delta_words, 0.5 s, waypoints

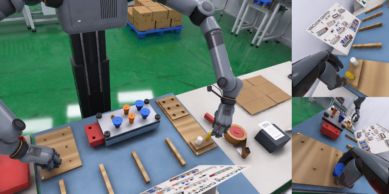R -322 776 401, 0 100 1, 99 0 13, 35, tips 17 19 123, 26 71 125, 6 70 124, -13 40 67. L 386 713 572, 0 100 1, 22 -1 97, 30, tips 17 -24 124, 26 -70 125, 6 -70 124, -13 -40 67. Base. Camera 821, 6 68 73, 100 -9 0

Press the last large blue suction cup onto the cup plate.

R right 3 up 57 away 4 cw 1 close 20t503535489i499480495m500485494r500500495 L right 0t500500499i500501499m500500500r500500500 B500500500
